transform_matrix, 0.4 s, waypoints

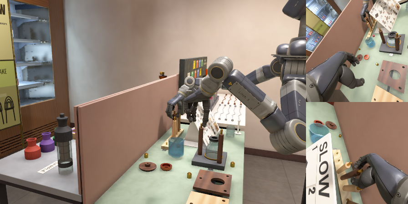R 665 -165 158, 0 0 -100, 69 72 0, 32, tips 15 23 125, 24 70 126, 6 70 125, -10 40 66, -22 39 59. L 419 368 299, 0 0 -100, -77 64 0, 51, tips 15 -14 125, 23 -80 126, 6 -80 125, -10 -40 66, -21 -39 60. Base. Camera 263 1254 559, 35 -91 -21, -93 -36 1
right matrix: -0.723 0.691 -0.003 0.665 0.691 0.723 -0.002 -0.165 0.001 -0.003 -1.000 0.158; gripper: 0.032; thumb: 0.015 0.023 0.125; index: 0.024 0.070 0.126; middle: 0.006 0.070 0.125; ring: -0.010 0.040 0.066; little: -0.022 0.039 0.059
left matrix: -0.642 -0.766 0.002 0.419 -0.766 0.642 -0.002 0.368 0.000 -0.002 -1.000 0.299; gripper: 0.051; thumb: 0.015 -0.014 0.125; index: 0.023 -0.080 0.126; middle: 0.006 -0.080 0.125; ring: -0.010 -0.040 0.066; little: -0.021 -0.039 0.060
base: 0.000 0.000 0.000

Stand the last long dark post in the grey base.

right matrix: -0.722 0.691 -0.003 0.665 0.691 0.722 -0.001 -0.165 0.001 -0.003 -1.000 0.158; gripper: 0.026; thumb: 0.015 0.028 0.125; index: 0.024 0.065 0.126; middle: 0.006 0.067 0.125; little: -0.021 0.039 0.060
left matrix: -0.642 -0.766 0.002 0.419 -0.766 0.642 0.000 0.368 -0.001 -0.001 -1.000 0.299; thumb: 0.015 -0.014 0.124; index: 0.023 -0.079 0.126
